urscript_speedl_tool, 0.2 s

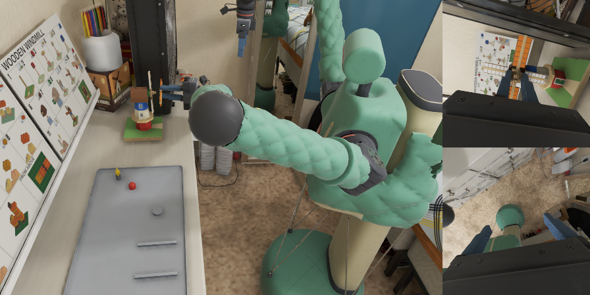R 106 476 1273, 0 100 0, 15 0 99, 110. L -181 568 1054, -100 0 8, 0 100 0, 21. Base. Camera 1714, 3 61 79, 100 -5 0

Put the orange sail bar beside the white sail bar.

speedl(in_tool([0.000, 0.000, 0.000, 0.00, 0.00, 0.00]), a=5) # right
rq_move(0) # right
speedl(in_tool([-0.014, 0.003, -0.001, 0.00, 0.00, 0.00]), a=5) # left
rq_move(226) # left
set_base([0.000, 0.000, 0.00])
